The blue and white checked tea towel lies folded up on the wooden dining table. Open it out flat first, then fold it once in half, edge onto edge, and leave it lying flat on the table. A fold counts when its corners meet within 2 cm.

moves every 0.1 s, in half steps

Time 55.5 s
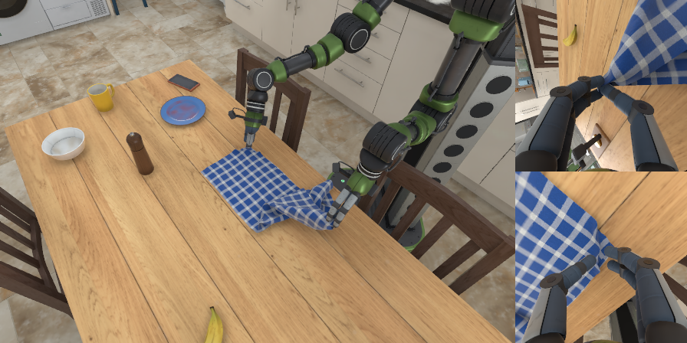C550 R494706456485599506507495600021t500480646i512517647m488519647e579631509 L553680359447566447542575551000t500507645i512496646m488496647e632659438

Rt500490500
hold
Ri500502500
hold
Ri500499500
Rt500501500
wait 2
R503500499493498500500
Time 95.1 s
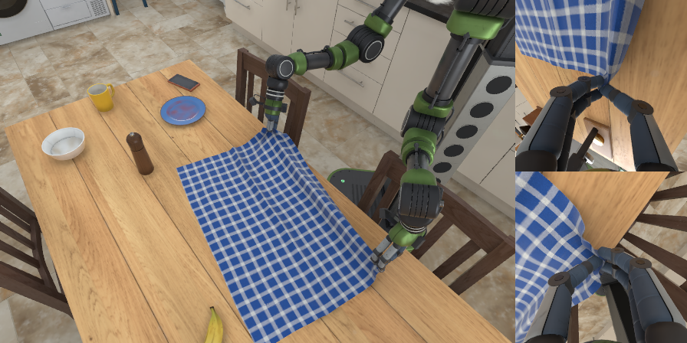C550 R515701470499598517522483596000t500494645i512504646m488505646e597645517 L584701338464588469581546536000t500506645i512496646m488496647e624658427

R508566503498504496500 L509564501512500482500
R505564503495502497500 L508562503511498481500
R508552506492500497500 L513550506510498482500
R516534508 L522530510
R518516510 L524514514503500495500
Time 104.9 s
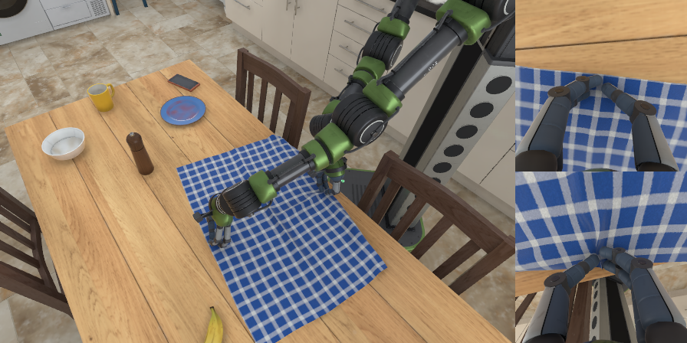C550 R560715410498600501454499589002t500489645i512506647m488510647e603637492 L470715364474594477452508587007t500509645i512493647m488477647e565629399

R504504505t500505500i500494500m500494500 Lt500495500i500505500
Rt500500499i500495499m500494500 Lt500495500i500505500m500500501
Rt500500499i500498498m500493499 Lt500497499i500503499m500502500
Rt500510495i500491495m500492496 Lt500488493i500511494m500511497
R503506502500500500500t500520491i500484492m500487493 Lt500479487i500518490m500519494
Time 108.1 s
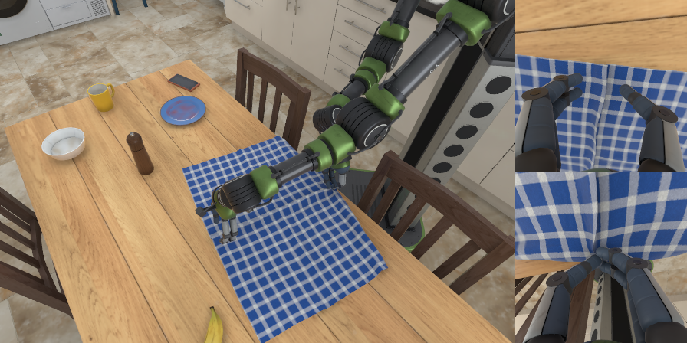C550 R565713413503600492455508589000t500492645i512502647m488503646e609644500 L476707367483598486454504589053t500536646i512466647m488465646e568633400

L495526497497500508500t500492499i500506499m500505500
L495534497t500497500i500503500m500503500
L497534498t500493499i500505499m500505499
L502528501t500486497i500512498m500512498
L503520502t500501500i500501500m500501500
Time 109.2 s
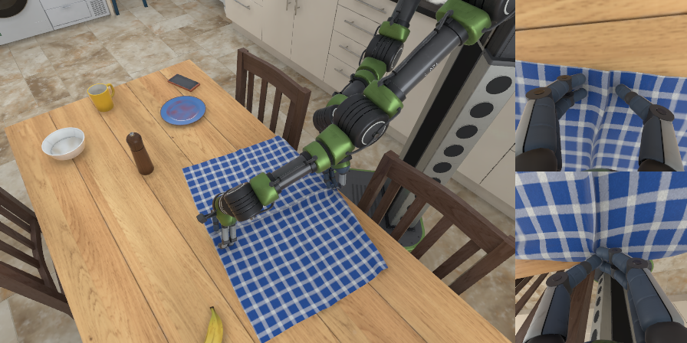C550 R566713413503600492455508589000t500492645i512502647m488503646e609644500 L475715366480597485453504588041t500530645i512470647m488472646e565629398

Lt500496501i500505500m500503501
L503502502i500505500m500504501
Lt500495500i500505500
Lt500494500i500505500m500505500
L503502502t500494500i500505500m500505500
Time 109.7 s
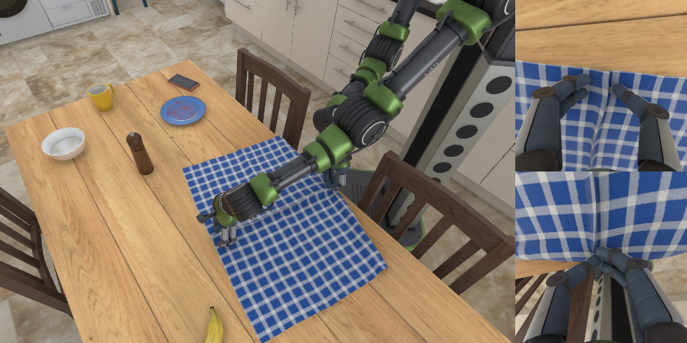C550 R566713413503600492455508589000t500492645i512502647m488503646e609644500 L475715366480597485453504588031t500524646i512477647m488474647e565629398

Lt500494500i500505500m500505500
Lt500494500i500505500m500505500
Lt500494500i500505500m500505500
Lt500494500i500505500m500505500
Lt500494500i500505500m500506500
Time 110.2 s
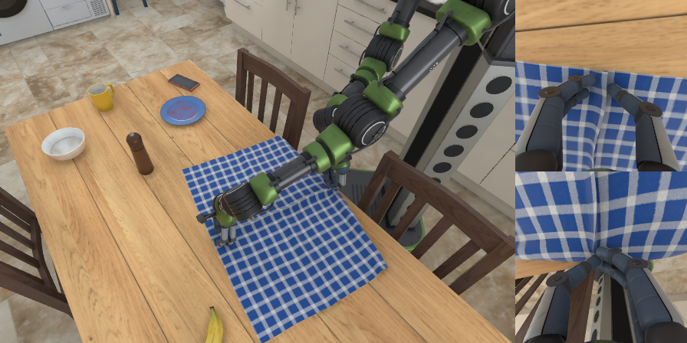C550 R566713413503600492455508589000t500492645i512502647m488503646e609644500 L475715366480597485453504588018t500516646i512484647m488476647e565629398

L504502505t500494500i500505500m500501500
Lt500494500i500505500
Lt500494500i500505500
Lt500494500i500505500
Lt500494500i500505500
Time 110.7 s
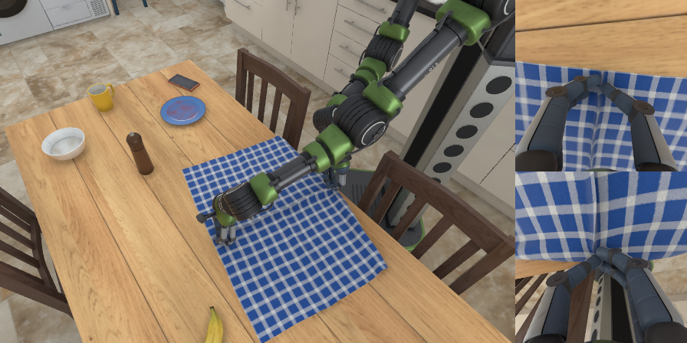C550 R565713413503600492455508589000t500492645i512502647m488503646e609644500 L474715366480597485454504588007t500507646i512491647m488475647e565630398

Lt500494500i500506500
Li500506500m500501500
L505504503t500497499i500507499
L505504503t500496498i500504498
Lt500487494i500511495m500509498
L505502503t500478488i500518491m500516495
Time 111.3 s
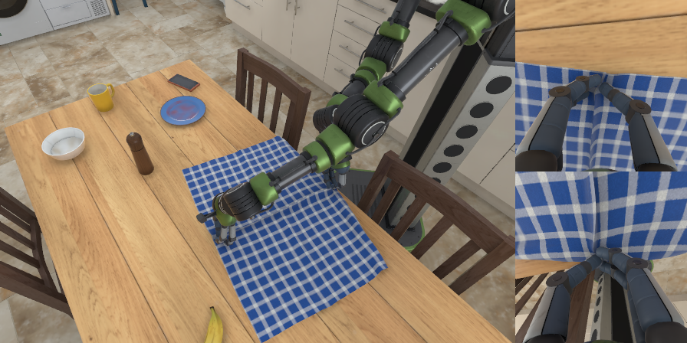C550 R566713413503600492455508589000t500492645i512502647m488503646e609644500 L474715366480597485454504588003t500505646i512492648m488476647e565630398

Lt500472483i500524488m500522493
hold
hold
Lm500511496
Li500525487
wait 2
R498488506497498501500 L503484502
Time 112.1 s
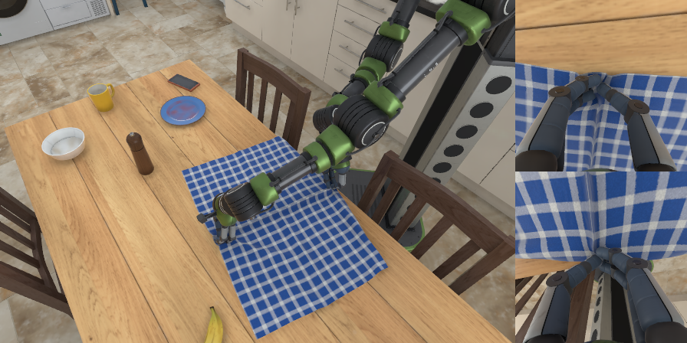C550 R565713413503600492455508589000t500492645i512502647m488503646e609644500 L475715367480597485454504588000t500502645i512491648m488486644e566630398

R493476510496496499500 L501468503502498501500
R482460519494494498500 L492444504503496502500t500478486i500523489m500509497
R473446525496494499500 L485430504503494502500t500481489i500521491m500505498
R467442528497492501500 L479428505503494502500t500483491i500519492m500503499
R465444527499492502500 L479434505505494503500t500481489i500521490m500505498
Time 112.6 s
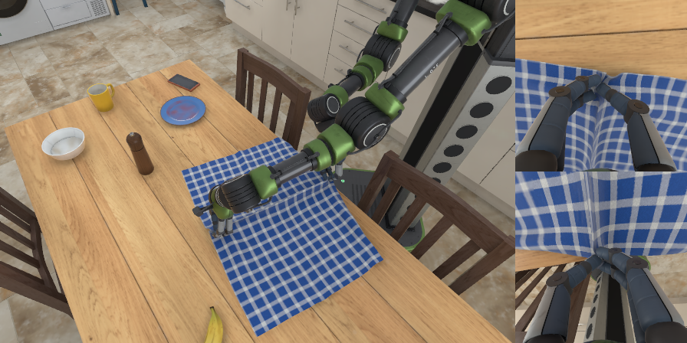C550 R561705417504599489451511587000t500492645i512502647m488503646e608645503 L472705367480597487451502587000t500502645i512491648m488487644e567632399

R467450524501494503500 L481444504505494503500t500482490i500520491m500505499
R474458521501496503500 L483452503505496503500t500488494i500515494m500500501
R483472515 L491468503m500501500
R493486507502498501500 L496482502502498501500
hold
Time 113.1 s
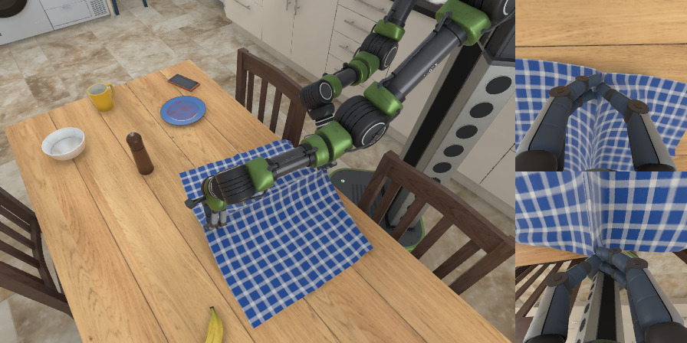C550 R555697421502599489448510585000t500492645i512502647m488503646e605644504 L469696368478597489449498586000t500502646i512491648m488486645e566631399

R503498502 Lm500501499
hold
hold
hold
R486484510501498503500 L492484504502498501500
R467470521501494506500 L479468505503496502500
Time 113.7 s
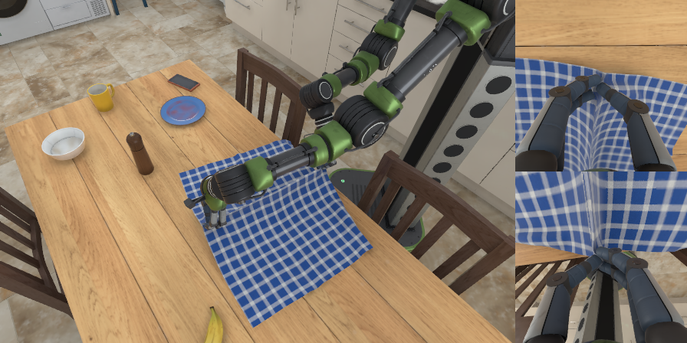C550 R554696421502600490447509585000t500492645i512502647m488503646e605644504 L468695368478597490448497585000t500502646i512491648m488485644e566631399

R444452532503490509500 L465450505504492505500
R432442541504488512500 L455440506504490505500
R424432545504488512500 L451432505506488506500
R420430547505488513500 L448428506507488504500
R420428547505488513500 L449426507507488504500
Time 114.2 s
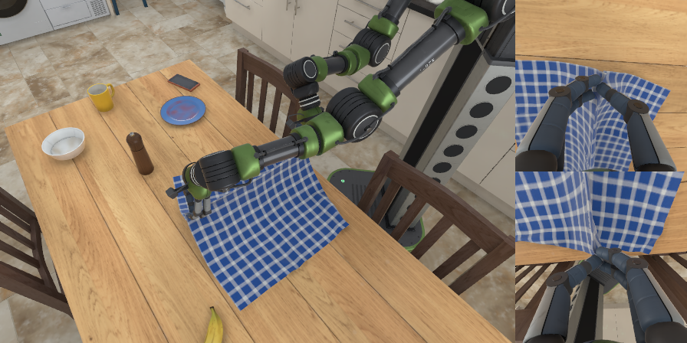C550 R538683430494600493440502580000t500492645i512502647m488503646e598641504 L457682369476597492441492581000t500502646i512491648m488485644e560624398

R420428547505486513500 L450426510507488504500
R419428549505486513500 L450426510507488507500
R419430549504486515500 L452428511507488507500
R419430549504488515500 L452428511507488507500
R418432550503488517500 L452428514507488507500
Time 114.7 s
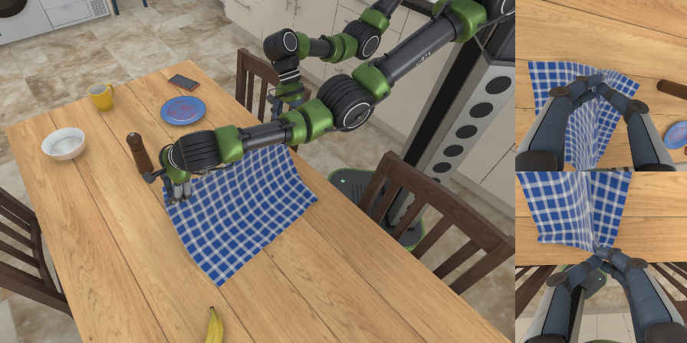C550 R520668440484599495432493573000t500492645i512501647m488503646e587634504 L446667371472596495435485574000t500502646i512491648m488485644e553615397

R418432550501490520500 L451428515506488509500
R419434552499490523500 L453430516506488509500
R418434553496492524500 L454432517505490511500
R418434553496492524500 L453432519505490511500
R416434552496492524500 L454432522505490511500
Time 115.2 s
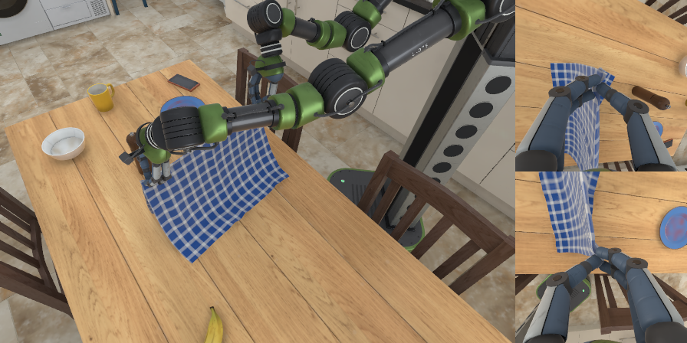C550 R500653451468594491429483569000t500492645i512501647m488503646e579628506 L434653374466594497430477568000t500502646i512491649m488485644e547605397

R419436552498490525500 L455432520506488509500
R422436551498490525500 L459434521506488509500
R430436547496492524500 L463434519506490509500
R441436540493494522500 L473434518503492509500
R456436533491496520500 L480430515502494508500
